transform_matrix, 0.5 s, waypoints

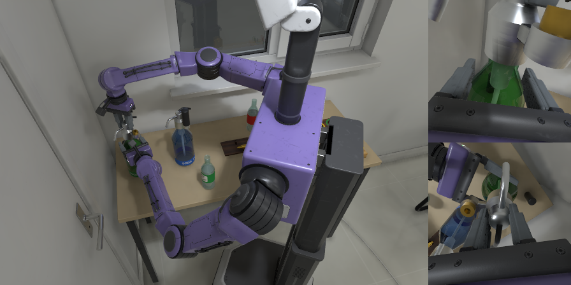R 650 -77 284, 0 1 -100, 100 3 0, 31. L 655 -81 183, 77 -63 -14, -63 -78 0, 74. Base. Camera 30 630 1075, 24 -65 -72, -95 -32 -2
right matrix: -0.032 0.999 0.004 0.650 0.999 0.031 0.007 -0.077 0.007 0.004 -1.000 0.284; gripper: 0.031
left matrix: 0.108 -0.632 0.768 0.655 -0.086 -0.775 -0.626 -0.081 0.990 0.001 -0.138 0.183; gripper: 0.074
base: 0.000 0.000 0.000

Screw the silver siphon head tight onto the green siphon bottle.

right matrix: -0.033 0.999 0.004 0.650 0.999 0.033 0.007 -0.077 0.007 0.005 -1.000 0.287; gripper: 0.044
left matrix: 0.109 -0.631 0.768 0.655 -0.085 -0.776 -0.625 -0.081 0.990 0.002 -0.138 0.182; gripper: 0.064
